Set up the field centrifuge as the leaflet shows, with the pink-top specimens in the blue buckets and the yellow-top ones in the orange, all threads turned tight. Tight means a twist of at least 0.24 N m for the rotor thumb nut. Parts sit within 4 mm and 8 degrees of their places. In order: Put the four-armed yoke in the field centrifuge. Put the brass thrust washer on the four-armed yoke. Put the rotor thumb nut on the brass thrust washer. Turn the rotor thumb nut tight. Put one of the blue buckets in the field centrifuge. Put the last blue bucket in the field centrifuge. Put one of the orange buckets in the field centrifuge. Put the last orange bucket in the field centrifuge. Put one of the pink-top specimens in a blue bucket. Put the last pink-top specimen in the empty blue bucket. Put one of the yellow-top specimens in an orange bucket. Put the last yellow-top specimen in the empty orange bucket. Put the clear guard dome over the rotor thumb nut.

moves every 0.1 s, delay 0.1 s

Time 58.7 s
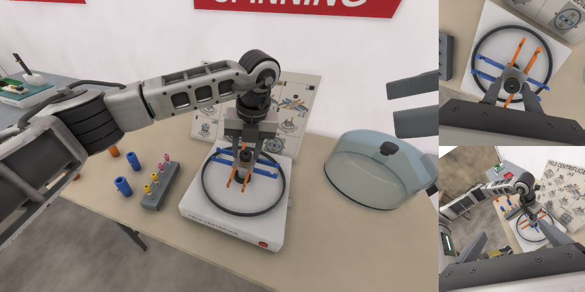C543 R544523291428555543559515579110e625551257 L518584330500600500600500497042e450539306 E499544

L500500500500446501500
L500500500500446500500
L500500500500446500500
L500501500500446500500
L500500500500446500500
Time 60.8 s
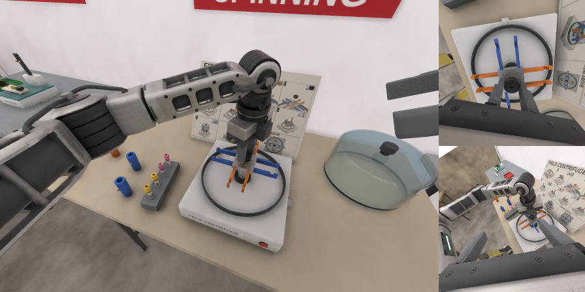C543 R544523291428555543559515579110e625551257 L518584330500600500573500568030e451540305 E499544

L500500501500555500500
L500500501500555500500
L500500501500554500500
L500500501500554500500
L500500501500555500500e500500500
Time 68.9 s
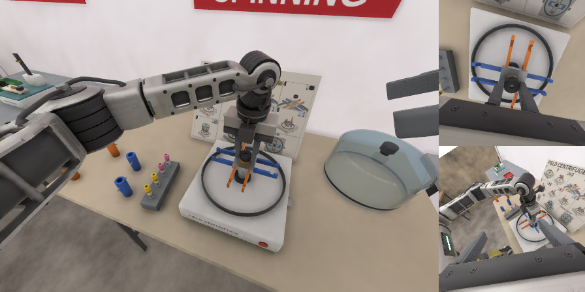C543 R544522291428555543559515579110e625551257 L518584330500600500590500456031e451537306 E499544

L500500501500518500500
hold
hold
hold
L499500500500509500500
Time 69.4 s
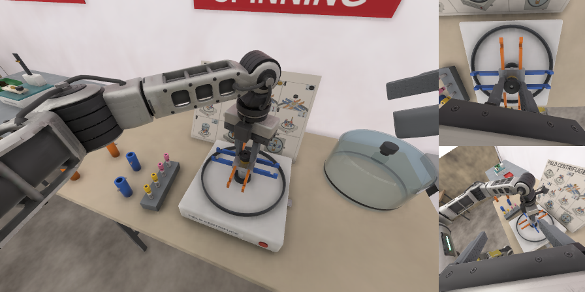C543 R544523291428555543559515579110e625551257 L518584331500600500582500443031e451537306 E499544

L499500500500516500500
L499500500500512500500
hold
hold
L499500500500509500500
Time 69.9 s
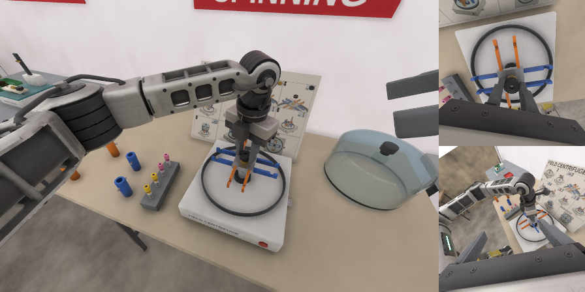C543 R544522291428555543559515579110e625551257 L518584330500600500573500432031e450537306 E499544

L499500500500515500500
L499500500500511500500
hold
hold
L500500500500509500500
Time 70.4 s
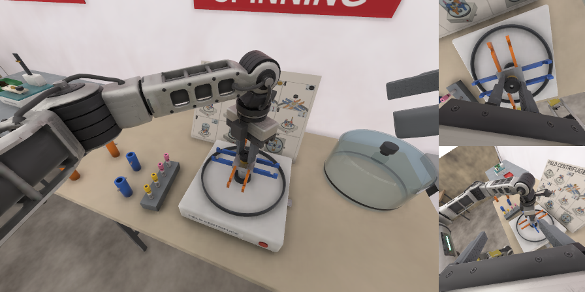C543 R544522291428555543559515579110e625551257 L518584330500600500563500422030e450536306 E499544

L500500500500515500500
L500500500500512500500
hold
hold
L499500500501502500520
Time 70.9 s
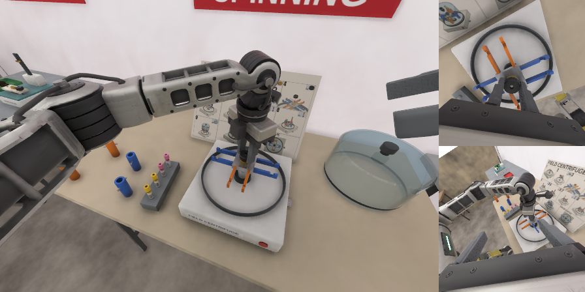C543 R544522291428555543559515579110e625551257 L518584330500600500552500415030e450536306 E499544

hold
hold
hold
L500499500
L500490500
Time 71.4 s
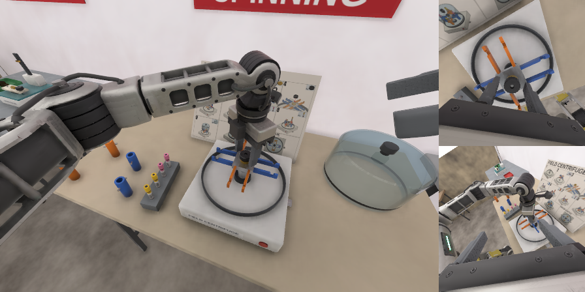C543 R544522291428555543559515579110e625551257 L518584330500600500551500414050e450536306 E499544

L498481500
L487479499502496498500e484495501
L474482498505492497500
L464493497507489495500
L460504496508488495500
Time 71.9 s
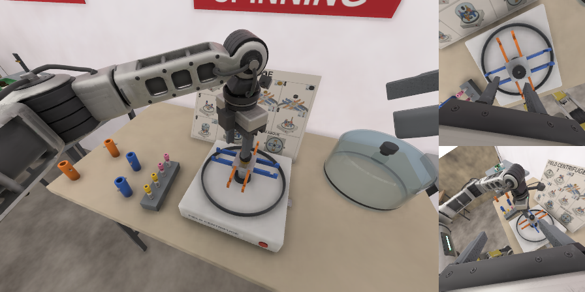C543 R544523291428555543559515579110e625551257 L510576330503600506558503418050e443534306 E499544

L458509496507488495500
L458509496507488495500
L458509496508488495500
L458508496508488495500
L458508496508488495500
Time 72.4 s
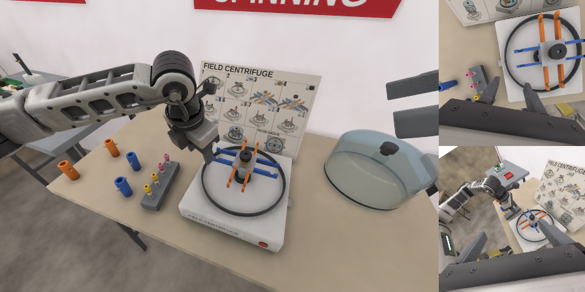C543 R544523291428554543559515579110e625551257 L487580327510597523575508435050e415538299 E499544

L458508496508488495500
L458508496508487495500
L457509496508487495500
L457509496507488495500
L457508496507488495500
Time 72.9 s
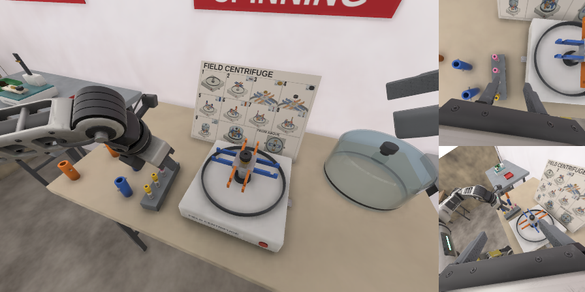C543 R544523291428554543559515579110e625551257 L463585325512591540590508456050e391542281 E499544

L457507496508488495500
L457507496509488495500
L457508496508488495500
L458508496507488495500
L463507497507490495500
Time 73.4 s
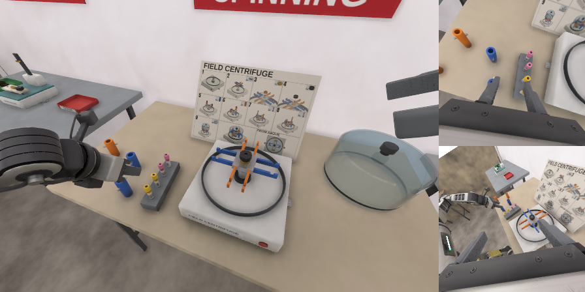C543 R544523291428555543559515579110e625551257 L439589323509582556598503479050e375540254 E499544

L471505497506492497500
L484503498503495499500
hold
hold
hold
L500509507
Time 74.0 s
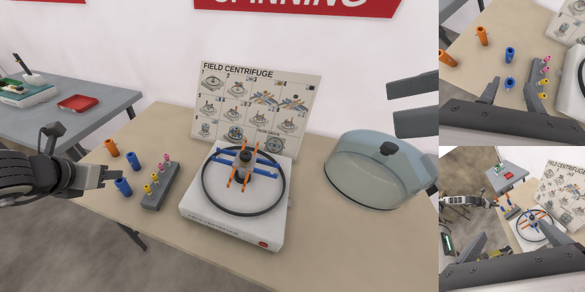C543 R544523291428555543559515579110e625551257 L429591322507578563599501489050e372536241 E499544

L501519513
L502524512500500499500
L501524508
L501520504
L501516501
